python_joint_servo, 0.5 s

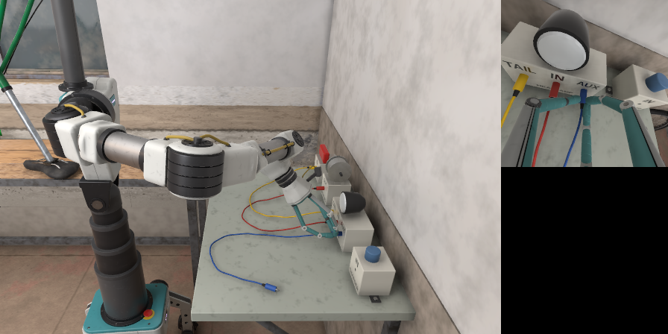R joints 98 43 -106 99 -132 71 -2, 702 -231 49, 63 -24 -74, -36 -93 0, 6, tips 0 -14 198, 7 4 199, -1 6 196. Torso joints 334. Base. Camera 384 -1026 696, 8 88 -47, 100 -9 1
arm.servo_j([1.709, 0.751, -1.851, 1.719, -2.302, 1.239, -0.032])
arm.gripper.move(0.006)
arm.move_thumb(0.000, -0.014, 0.198)
arm.move_index(0.007, 0.004, 0.199)
arm.move_middle(-0.001, 0.006, 0.196)
torso.move(0.334)
base.move(0.000, 0.000, 0.000)

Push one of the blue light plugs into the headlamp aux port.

arm.servo_j([1.710, 0.758, -1.850, 1.740, -2.313, 1.250, -0.019])
arm.gripper.move(0.001)
arm.move_thumb(0.000, -0.008, 0.197)
arm.move_index(-0.002, -0.002, 0.195)
arm.move_middle(0.005, -0.002, 0.193)
